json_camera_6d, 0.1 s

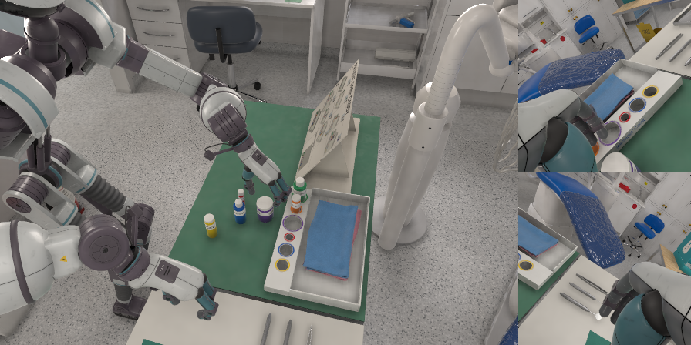R -150 278 828, 4 69 72, 96 17 -21, 45, tips 21 25 153, 30 91 154, 6 91 155. L 15 68 1159, 6 68 73, -86 -33 38, 68, tips 21 -14 153, 30 -102 154, 6 -102 154. Base. Camera 999, -4 -69 -73
{"right": {"position": [-0.150, 0.278, 0.828], "rotation": [0.262, -0.706, 0.658, 0.964, 0.166, -0.206], "gripper": 0.045, "thumb": [0.021, 0.025, 0.153], "index": [0.030, 0.091, 0.154], "middle": [0.006, 0.091, 0.155]}, "left": {"position": [0.015, 0.068, 1.159], "rotation": [-0.501, 0.652, -0.569, -0.863, -0.332, 0.380], "gripper": 0.068, "thumb": [0.021, -0.014, 0.153], "index": [0.030, -0.102, 0.154], "middle": [0.006, -0.102, 0.154]}, "base": [0.000, 0.000, 0.000]}

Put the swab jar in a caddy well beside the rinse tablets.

{"right": {"position": [-0.150, 0.278, 0.828], "rotation": [0.263, -0.705, 0.658, 0.964, 0.167, -0.206], "gripper": 0.045, "thumb": [0.021, 0.025, 0.153], "index": [0.030, 0.091, 0.155], "middle": [0.006, 0.091, 0.155]}, "left": {"position": [0.016, 0.073, 1.163], "rotation": [-0.501, 0.652, -0.569, -0.863, -0.333, 0.379], "gripper": 0.065, "thumb": [0.021, -0.016, 0.153], "index": [0.030, -0.100, 0.154], "middle": [0.006, -0.100, 0.154]}, "base": [0.000, 0.000, 0.000]}
